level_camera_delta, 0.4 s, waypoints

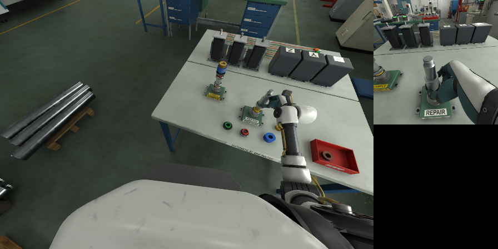R 436 552 466, -46 76 45, 66 -5 75, 19, tips 20 24 124, 16 71 126, 6 44 66, -10 40 58, -21 40 53. Base. Camera 693, 0 86 51, 100 0 0

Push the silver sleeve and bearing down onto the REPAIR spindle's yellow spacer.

R498538498501500498485t498525492i503472490m500500497r500501498l500501499 B500500500
